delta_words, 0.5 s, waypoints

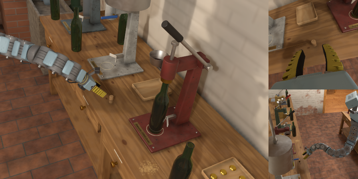R -62 931 1170, 62 71 33, 47 0 -88, 58. Base. Camera 1032, 7 61 79, 99 -12 0

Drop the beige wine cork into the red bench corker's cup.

R right 63 down 69 away 34 tipaway 0 close 1 B500500500
